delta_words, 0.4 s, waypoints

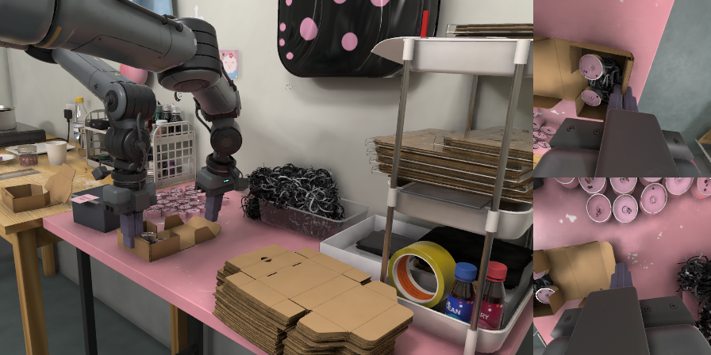R -122 384 1031, -18 97 16, 66 -1 75, 0. L -269 386 875, 0 100 0, -66 0 -75, 7. Base. Camera 415, 1 27 96, 100 -3 0

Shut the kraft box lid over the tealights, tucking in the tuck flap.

R left 17 up 12 near 21 tipaway 0 L down 5 near 1 tipaway 0 close 3 B500500500
